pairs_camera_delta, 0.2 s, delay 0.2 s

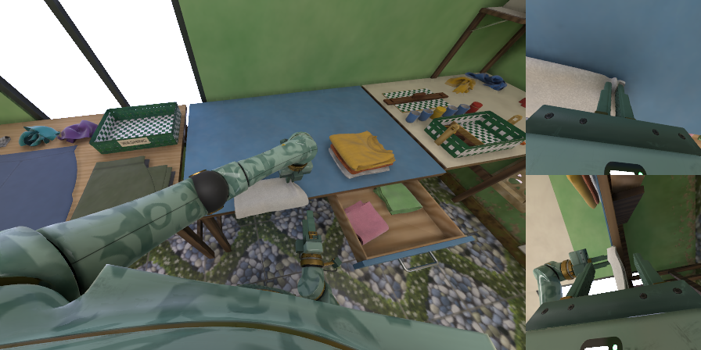R 157 155 619, 6 -80 59, 0 59 80, 70. L 107 17 690, -2 46 89, 98 -16 10, 9. Base. Head 9 54. Camera 1371, 0 -58 -81

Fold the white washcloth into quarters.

R: position x=+0 y=+0 z=+0 | L: position x=-7 y=+3 z=+2 rotation rx=-0.5 ry=-0.5 rz=+0.0 grip=-2 | base forward=+0 left=+0 turn_left=+0.0
